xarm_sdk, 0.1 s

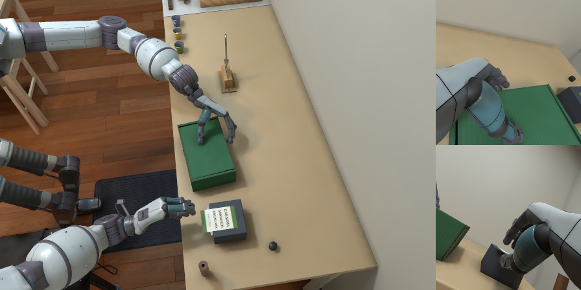R 723 -404 88, 86 3 -51, 51 3 86, 21, tips 21 37 153, 30 79 154, 6 79 154. L 859 -134 87, -14 -72 -68, -98 -1 21, 96, tips 21 0 153, 30 -116 155, 5 -116 154. Base. Camera 793 -811 1079, 6 55 -84, 99 -15 -3
right.set_servo_cartesian([723.2, -403.8, 87.8, 120.8, 0.6, 92.1])
right.set_gripper_position(153)
right.move_thumb(21.2, 37.3, 153.0)
right.move_index(29.8, 78.9, 154.4)
right.move_middle(5.8, 79.3, 154.0)
left.set_servo_cartesian([859.2, -134.1, 87.2, 162.8, -44.9, -77.3])
left.set_gripper_position(684)
left.move_thumb(21.3, 0.0, 153.3)
left.move_index(29.8, -116.3, 154.9)
left.move_middle(5.3, -115.9, 154.4)
base.move(0.0, 0.0, 0.0)

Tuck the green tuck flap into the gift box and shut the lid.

right.set_servo_cartesian([728.5, -440.2, 83.0, 120.3, 0.7, 90.6])
right.set_gripper_position(155)
right.move_thumb(21.2, 37.7, 153.0)
right.move_index(29.8, 79.0, 154.4)
right.move_middle(5.8, 78.5, 154.1)
left.set_servo_cartesian([858.9, -134.8, 84.1, 163.4, -44.9, -77.7])
left.set_gripper_position(678)
left.move_thumb(18.6, -1.0, 153.8)
left.move_index(29.8, -116.4, 154.9)
left.move_middle(5.4, -116.1, 154.4)
